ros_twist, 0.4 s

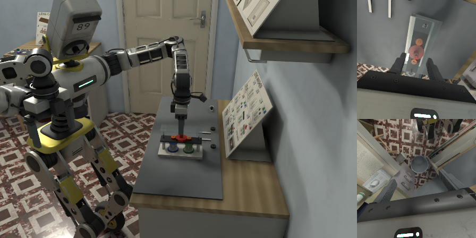R 278 -292 1080, 0 0 -100, 0 100 0, 110. L 435 182 898, 0 0 -100, 42 -91 0, 54. Base. Camera 922 -746 1539, -41 76 -50, 87 49 2

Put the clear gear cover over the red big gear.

right_twist: {linear: {x: 0.000, y: 0.000, z: 0.000}, angular: {x: 0.00, y: 0.00, z: 0.00}}
right_gripper: {position: 0.110}
left_twist: {linear: {x: -0.002, y: 0.000, z: -0.014}, angular: {x: 0.00, y: 0.00, z: 0.00}}
left_gripper: {position: 0.044}
cmd_vel: {linear: {x: 0.000, y: 0.000}, angular: {z: 0.000}}
